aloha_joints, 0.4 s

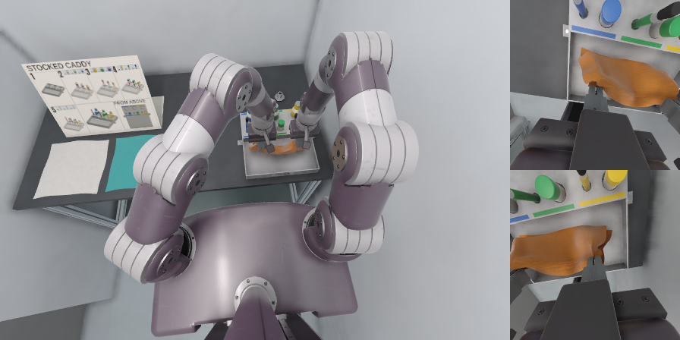R joints 5 30 39 91 0 20 -4, 424 -220 113, -1 0 -100, -1 -100 0, 2. L joints -36 54 9 89 0 29 35, 424 -73 113, 0 0 -100, 0 -100 0, 2. Torso joints 797. Base. Head -6 66. Camera 3 -8 850, 40 -4 -91, -10 -100 0
[-0.623, 0.936, 0.151, 1.550, 0.001, 0.501, 0.619, 0.02, 0.082, 0.528, 0.685, 1.588, -0.005, 0.345, -0.071, 0.02, 0.797, 0.000, 0.000, 0.000, -0.099, 1.151]

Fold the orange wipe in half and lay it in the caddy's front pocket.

[-0.637, 0.931, 0.171, 1.575, 0.002, 0.462, 0.632, 0.00, 0.084, 0.523, 0.708, 1.610, -0.007, 0.304, -0.072, 0.02, 0.797, 0.000, 0.000, 0.000, -0.099, 1.151]
